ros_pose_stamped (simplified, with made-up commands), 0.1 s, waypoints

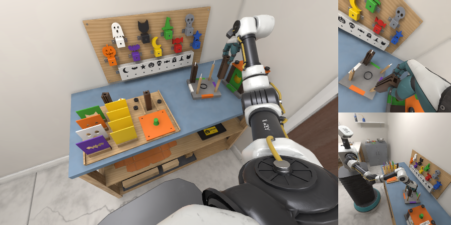R 527 -650 256, 2 -1 -100, 94 -35 2, 27, tips 15 25 124, 23 66 125, 6 66 125, -10 43 56, -21 39 53. Base. Head -29 49. Camera 78 -43 642, 55 -31 -78, -48 -88 1
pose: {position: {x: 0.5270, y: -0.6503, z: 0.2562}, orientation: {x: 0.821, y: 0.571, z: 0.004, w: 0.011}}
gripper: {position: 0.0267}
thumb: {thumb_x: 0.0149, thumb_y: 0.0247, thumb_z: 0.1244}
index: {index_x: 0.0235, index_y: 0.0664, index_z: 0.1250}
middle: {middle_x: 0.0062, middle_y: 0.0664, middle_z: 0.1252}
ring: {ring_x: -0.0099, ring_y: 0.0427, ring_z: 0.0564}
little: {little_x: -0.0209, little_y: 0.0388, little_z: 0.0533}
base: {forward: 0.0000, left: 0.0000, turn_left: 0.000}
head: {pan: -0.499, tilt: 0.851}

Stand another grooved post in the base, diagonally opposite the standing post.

pose: {position: {x: 0.5271, y: -0.6501, z: 0.2015}, orientation: {x: 0.821, y: 0.571, z: 0.005, w: 0.010}}
gripper: {position: 0.0124}
thumb: {thumb_x: 0.0156, thumb_y: 0.0449, thumb_z: 0.1183}
index: {index_x: 0.0224, index_y: 0.0574, index_z: 0.1224}
middle: {middle_x: 0.0057, middle_y: 0.0560, middle_z: 0.1217}
ring: {ring_x: -0.0101, ring_y: 0.0429, ring_z: 0.0560}
little: {little_x: -0.0203, little_y: 0.0387, little_z: 0.0535}
base: {forward: 0.0003, left: 0.0001, turn_left: 0.000}
head: {pan: -0.500, tilt: 0.848}
